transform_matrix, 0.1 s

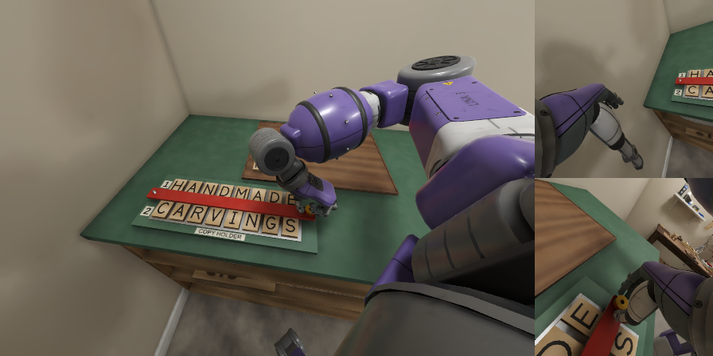R 274 -300 56, -1 0 -100, -69 -72 0, 29, tips 15 24 124, 24 69 126, 6 68 125, -10 40 66. L 445 221 247, 0 0 -100, -100 0 0, 96, tips 15 12 123, 21 -106 124, 4 -106 125, -13 -107 122. Base. Head -40 47. Camera 153 -51 446, 52 -44 -73, -64 -76 0
right matrix: 0.721 -0.692 -0.008 0.274 -0.693 -0.721 0.001 -0.300 -0.007 0.005 -1.000 0.056; gripper: 0.029; thumb: 0.015 0.024 0.124; index: 0.024 0.069 0.126; middle: 0.006 0.068 0.125; ring: -0.010 0.040 0.066
left matrix: -0.001 -1.000 -0.003 0.445 -1.000 0.001 0.000 0.221 0.000 0.003 -1.000 0.247; gripper: 0.096; thumb: 0.015 0.012 0.123; index: 0.021 -0.106 0.124; middle: 0.004 -0.106 0.125; ring: -0.013 -0.107 0.122
base: 0.000 0.000 0.000
head: -0.701 0.822

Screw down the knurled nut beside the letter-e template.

right matrix: 0.684 -0.729 -0.008 0.274 -0.729 -0.684 0.002 -0.300 -0.007 0.005 -1.000 0.056; gripper: 0.021; thumb: 0.015 0.029 0.124; index: 0.024 0.063 0.126; middle: 0.006 0.064 0.125; ring: -0.010 0.040 0.065
left matrix: -0.001 -1.000 -0.002 0.445 -1.000 0.001 0.000 0.222 0.000 0.002 -1.000 0.247
